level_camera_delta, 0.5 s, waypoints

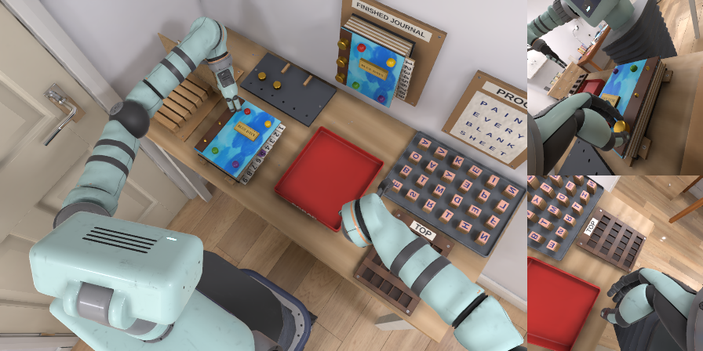R 70 861 228, -39 71 59, 39 70 -59, 19, tips 12 24 104, 20 55 105, 5 56 105. L -207 966 597, 0 100 0, -42 0 91, 17, tips 14 -25 104, 20 -54 105, 5 -54 104. Base. Camera 1029, -12 92 36, 99 12 0

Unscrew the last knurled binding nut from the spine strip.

R500500500500500500501t500500500i500501500m500500500 L499500499500415501484t501482493i498510497m499507497 B500500500
